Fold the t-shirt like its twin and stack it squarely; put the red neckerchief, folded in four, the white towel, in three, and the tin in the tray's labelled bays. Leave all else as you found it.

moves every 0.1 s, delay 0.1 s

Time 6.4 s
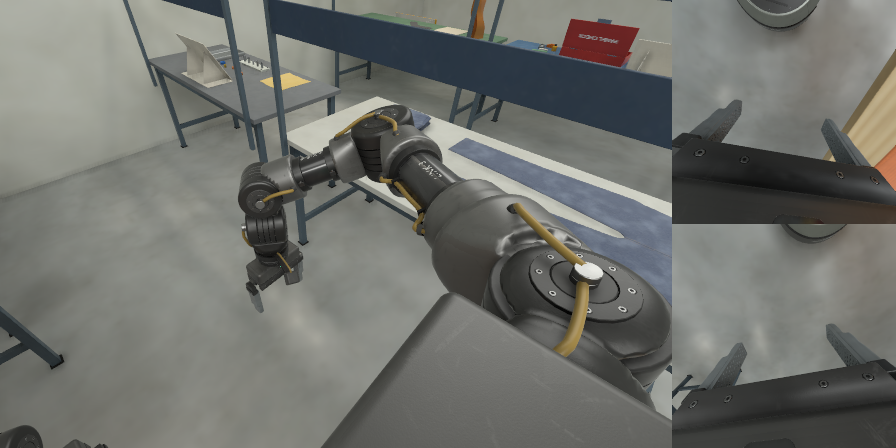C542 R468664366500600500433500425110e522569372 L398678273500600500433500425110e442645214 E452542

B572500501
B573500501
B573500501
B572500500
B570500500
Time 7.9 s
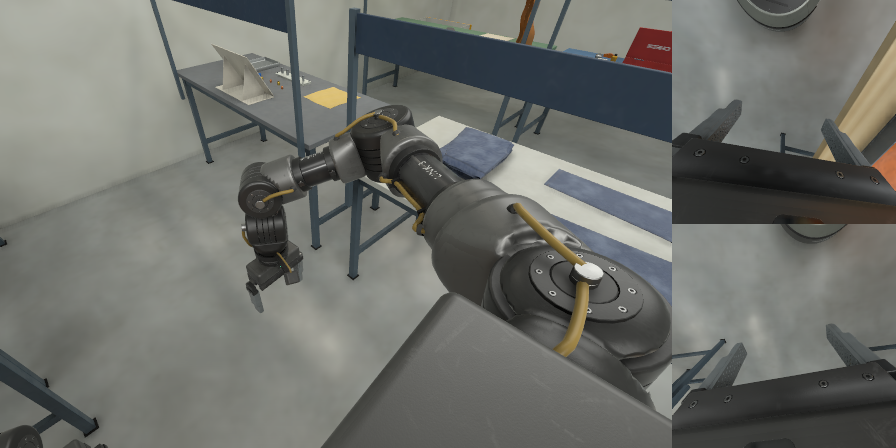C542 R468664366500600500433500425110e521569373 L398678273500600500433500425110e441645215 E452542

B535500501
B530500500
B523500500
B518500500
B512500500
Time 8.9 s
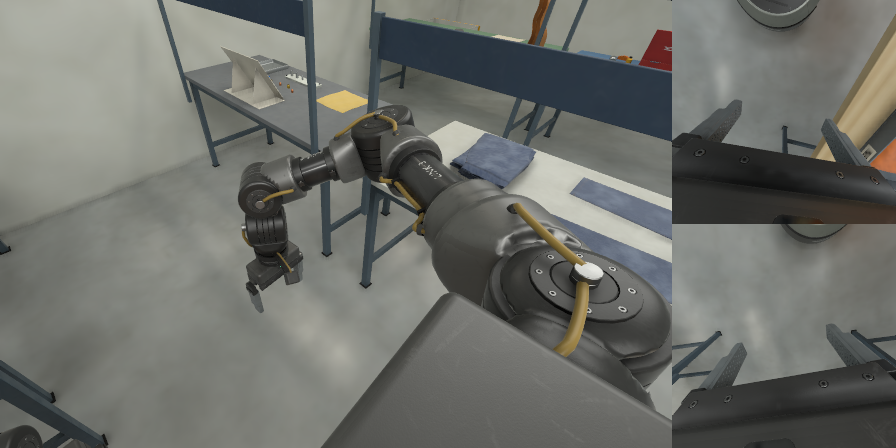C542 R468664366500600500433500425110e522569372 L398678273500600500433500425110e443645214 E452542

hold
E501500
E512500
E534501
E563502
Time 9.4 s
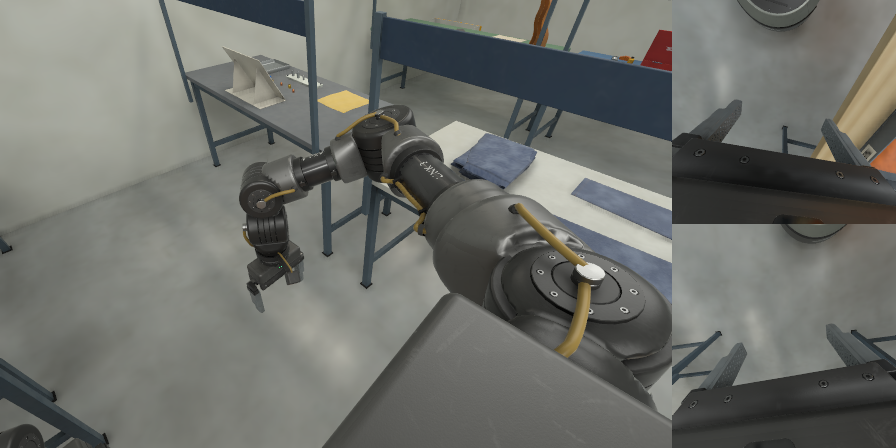C542 R475664368500600500430500429110e530569371 L401678278500600500430500429110e442645217 E455542

E593503
E620504
E641504
E654505
E661505
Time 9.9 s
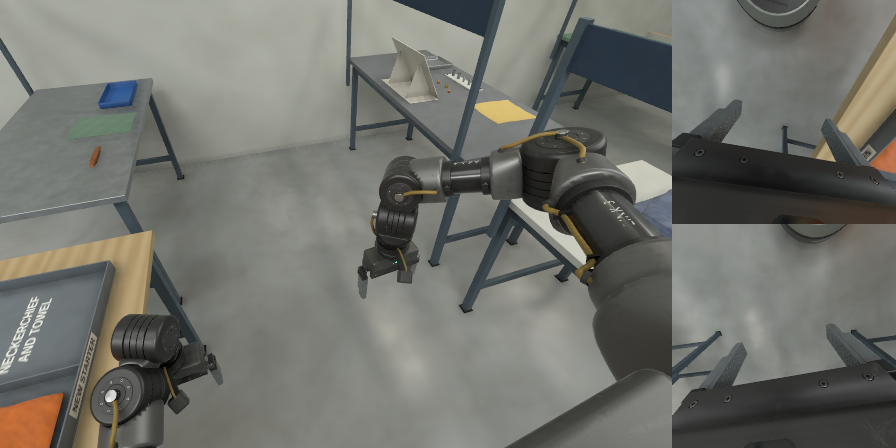C543 R554663361500600500403500477110e601568334 L443677324500600500403500477110e445645250 E487543

E658505
E647505
E629504
E604503
E574502
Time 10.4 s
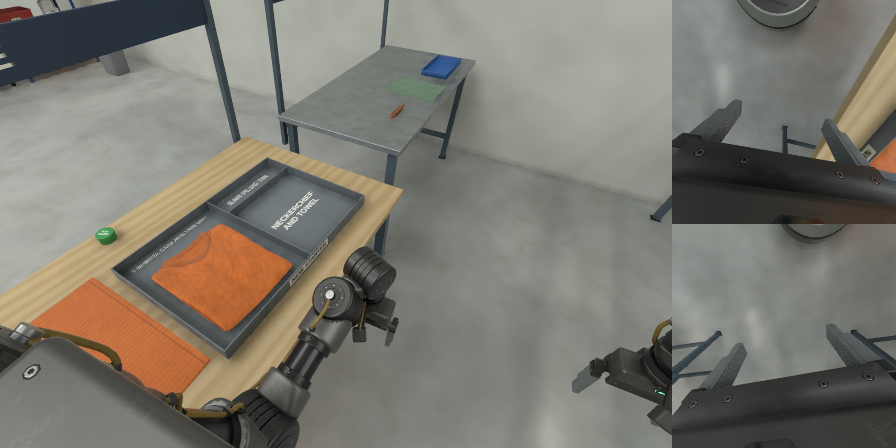C545 R634663282500600500416500555110e647568229 L531677337500600500416500555110e479644285 E533545

E542502
hold
hold
hold
hold
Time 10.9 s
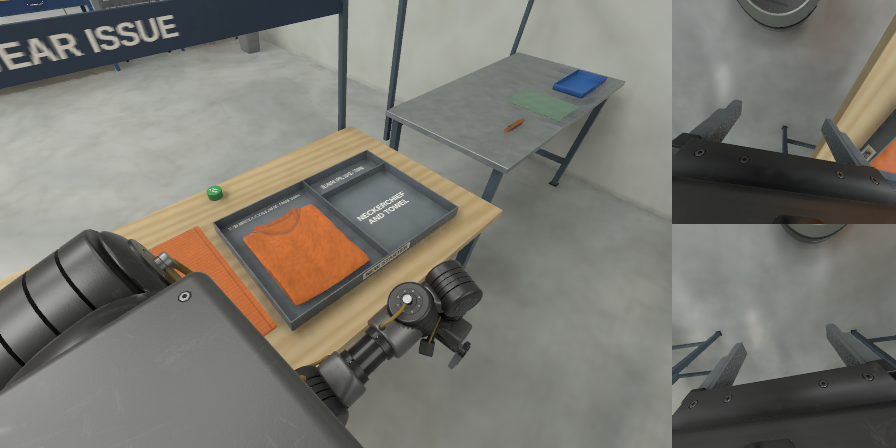C545 R642663255500600500429500570110e645568200 L552677329500600500429500570110e491644288 E545545

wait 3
B500500504
B500500511
B500500519
B500500525
R499500502 L499500501 B500500531
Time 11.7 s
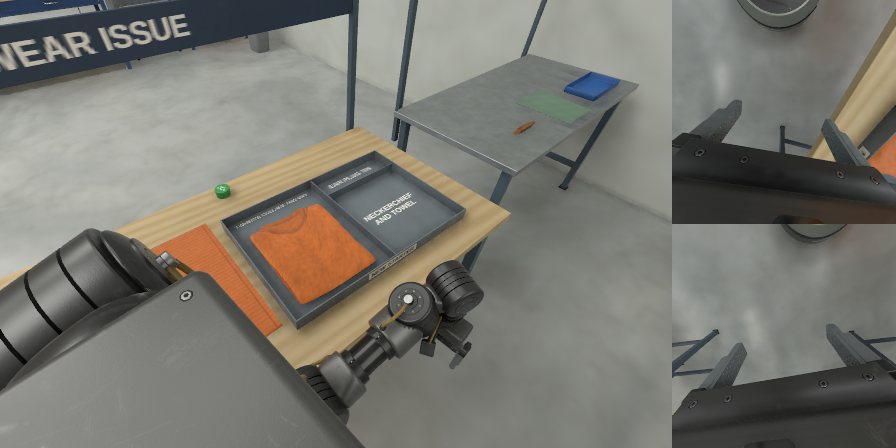C545 R642663255500600500429500570110e645568202 L552677329500600500429500570110e490644288 E545545

B500500539
B500500545
L499500500 B500500551
R499499501 B500500556
L499500501 B500500561
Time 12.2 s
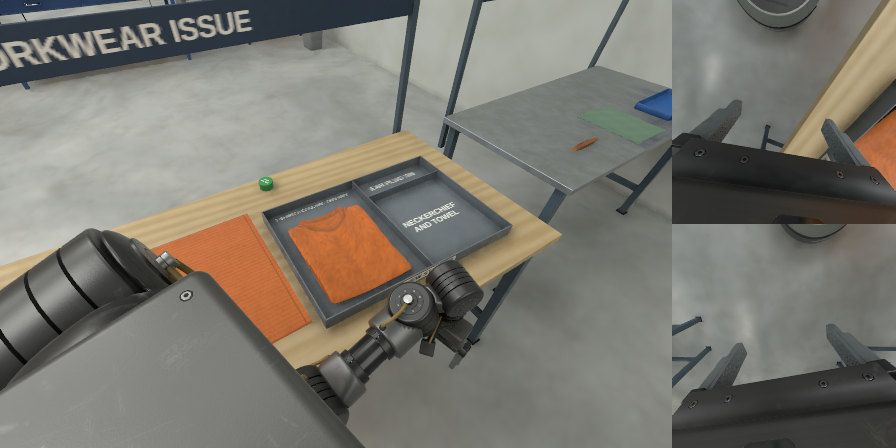C545 R641663255500600500429500570110e644568201 L552677329500600500429500570110e490644288 E545545

L499500501 B500500566
B500500570
B500500574
L499500500 B500500578
B500500578
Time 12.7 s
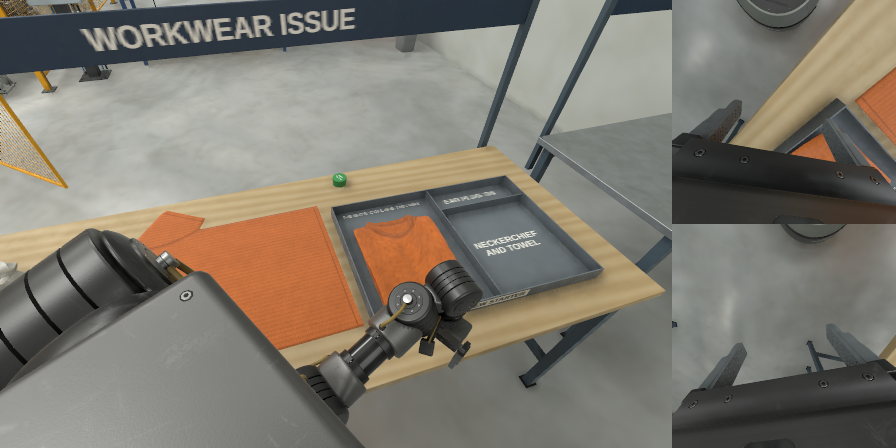C545 R641663255500600500429500570110e644568201 L551677330500600500429500570110e490644288 E545545

B500500580
B500500582
B500500583
B500500584
R499500501 B500500582
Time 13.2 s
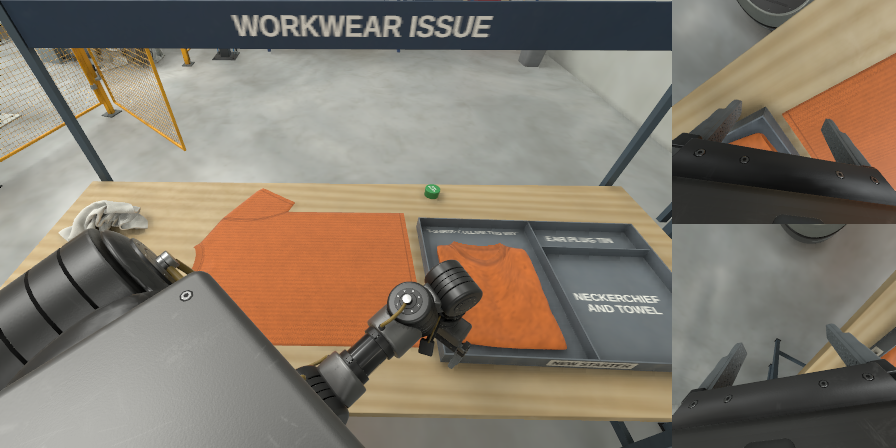C545 R641663255500600500429500570110e645568205 L551677330500600500429500570110e488644288 E545545

B500500581
B500500579
B500500577
B500500574
R500499499 B500500570
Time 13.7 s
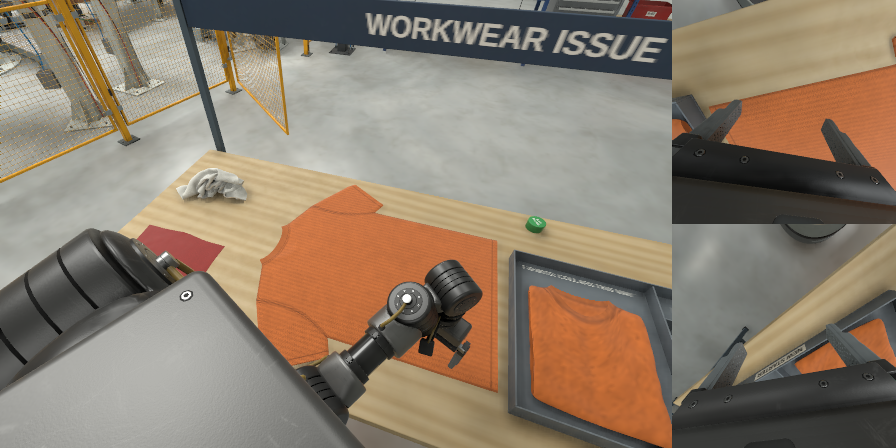C545 R641663255500600500429500570110e644568201 L551677329500600500429500570110e491644288 E545545

B500500568
B500500561
B500500558
B500500552
R500500499 B500500546
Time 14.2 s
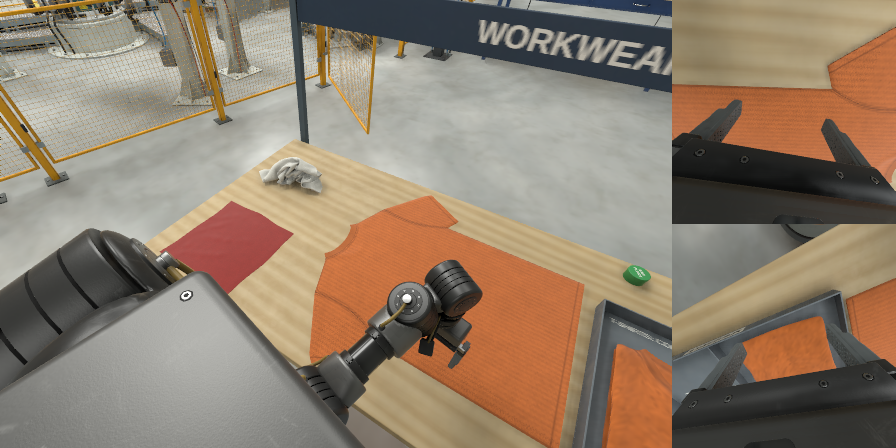C545 R641662255500600500429500570110e644568201 L552677329500600500429500570110e491644288 E545545

L501500499 B500500540
B500500534
B500500526
R500500499 B500500519
B500500513
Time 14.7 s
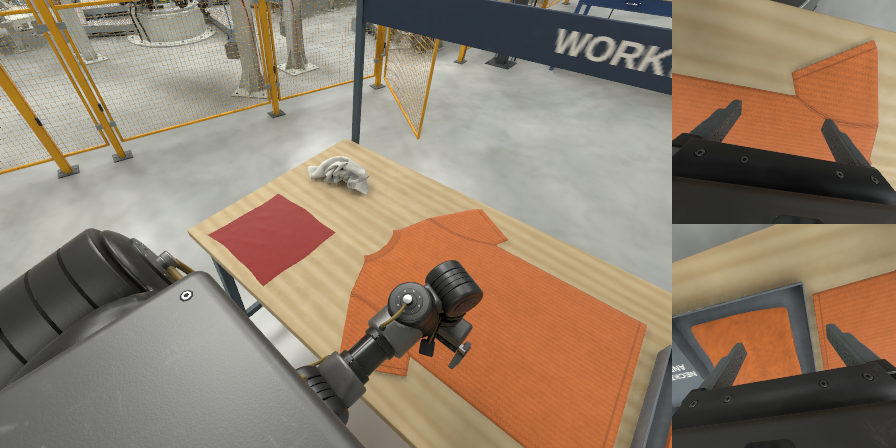C545 R642662255500600500429500570110e645568201 L552677329500600500429500570110e490644288 E545545

R501500498 L501499499
hold
R500500499
hold
hold
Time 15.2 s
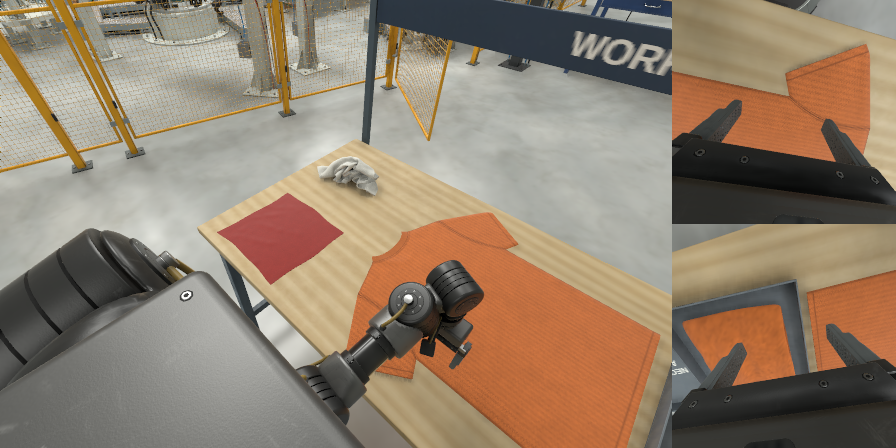C545 R642663255500600500429500570110e644568200 L552677329500600500429500570110e491644288 E545545

hold
E495500
E475504
E443509
E409514
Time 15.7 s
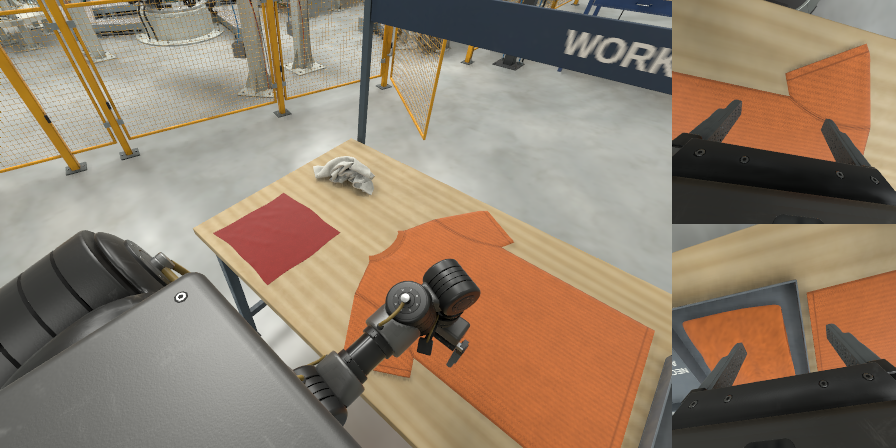C546 R640662263500600500425500566110e646567208 L546676332500600500425500566110e487644288 E542546

E385518
E376519
E386518
E412514
E447508
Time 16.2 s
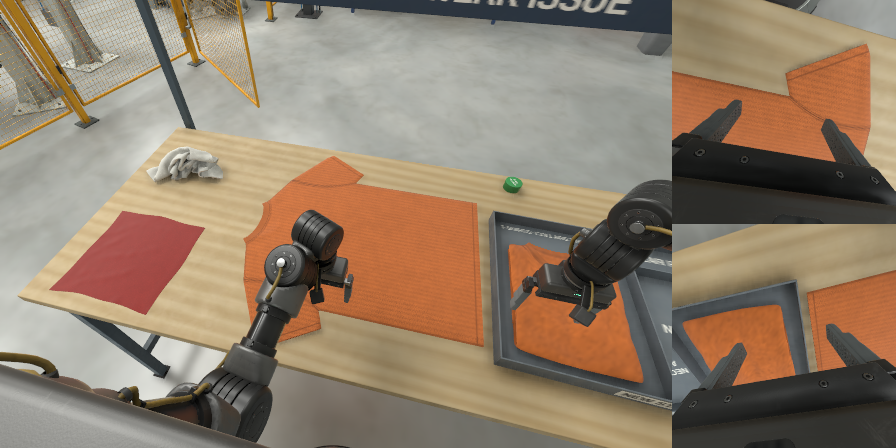C551 R597660335500600500401500513110e632565294 L480674340500600500401500513110e457642270 E507551

hold
hold
hold
hold
hold
hold
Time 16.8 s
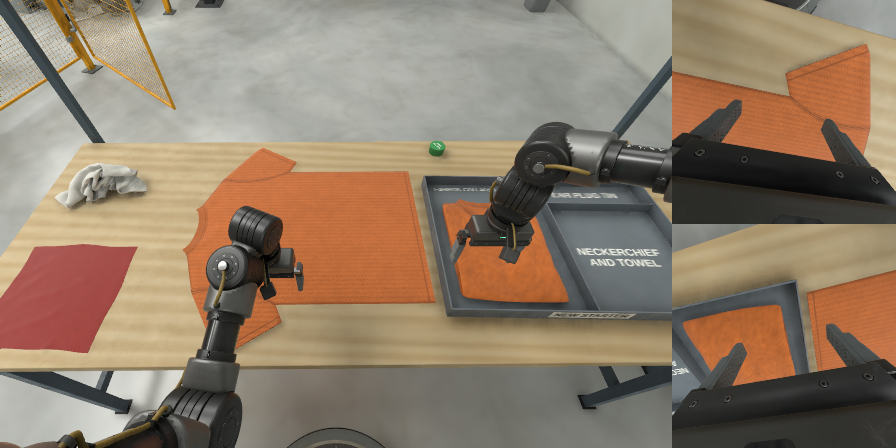C552 R582660347500600500400500500110e623565311 L466674337500600500400500499110e452642264 E500552

hold
L501498503502501500500
L502494511505502501500
L504488521509505503500
L506481530514507504500
L510475537518510504500
L516468542522513505500
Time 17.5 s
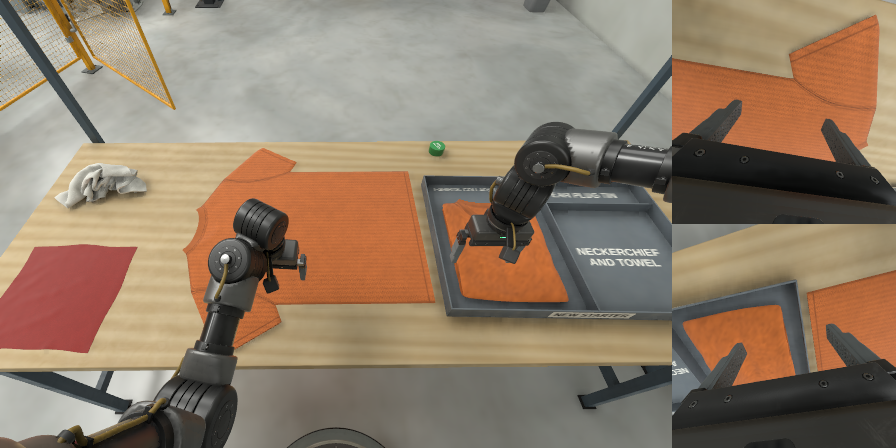C552 R582660347500600500400500500110e623565311 L468668347496599516400495507110e447640270 E500552

L523462544525516505500
L529459541526520505500
L535458535526523504500
L541461527526527504500
L544468516523530505500e466477533
